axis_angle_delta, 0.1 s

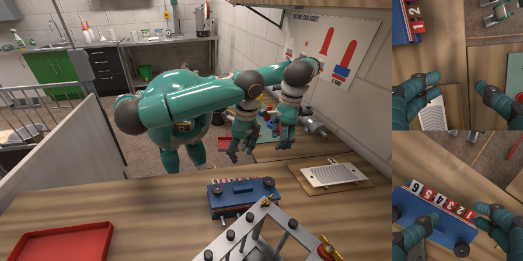R 485 53 143, 0 2 -100, -33 94 2, 46, tips 0 -32 145, 12 31 146, -12 31 146. L 482 212 140, -1 0 -100, -91 42 0, 46, tips 0 32 146, 12 -31 147, -12 -31 147. Base. Camera 815 -226 552, -75 29 -60, 40 92 -5

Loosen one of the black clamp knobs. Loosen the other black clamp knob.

right position: 0.0 0.0 0.0; gripper: 4.6; index: 0.0 0.0 0.0; middle: 0.0 0.0 0.0
left position: 0.0 0.0 0.0; gripper: 4.6; thumb: 0.0 0.0 0.0; index: 0.0 0.0 0.0; middle: 0.0 0.0 0.0
base: 0.5 0.3 -1.5
